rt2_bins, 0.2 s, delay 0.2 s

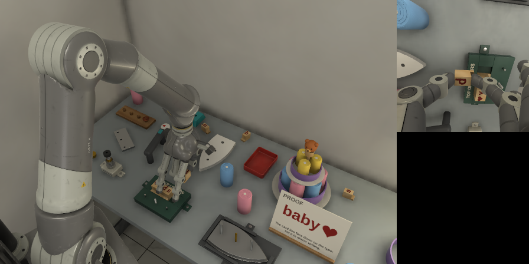R 451 161 100, -6 -3 -100, -94 -33 6, 22, tips 0 -24 175, 30 98 175, 0 21 177, -30 98 175. Base. Camera 72 -473 996, 41 59 -70, 79 -61 -5

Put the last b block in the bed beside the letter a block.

0 128 128 128 128 128 128 243 128 128 128 128 128 128 128 128 128 128 128 128 113 128 127
